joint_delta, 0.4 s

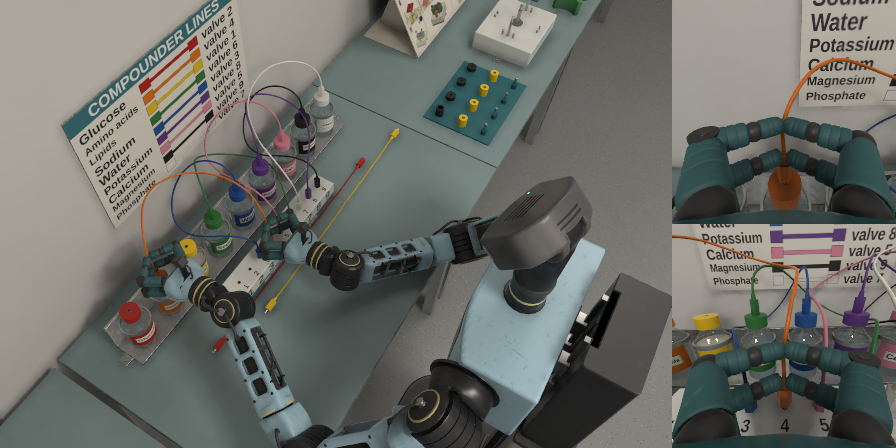R joints 27 7 -52 96 -51 -58 161, 613 -8 115, 100 0 -3, 0 -100 -1, 0, tips 19 -6 108, 19 7 108, -19 8 108, -19 -9 109. L joints 39 28 -32 91 -12 -38 139, 729 222 195, 100 0 -5, 0 -100 -3, 0, tips 19 6 109, 19 -7 109, -19 -9 109, -19 9 109. Torso joints 662. Base. Camera 73 569 1281, 29 -48 -83, -85 -53 1

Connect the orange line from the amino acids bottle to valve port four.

R474480524469465537510500t500505496i500493495m500491493r500509493 L489486503472474526513500t500497498i500507495m500507495r500493495 B500500500
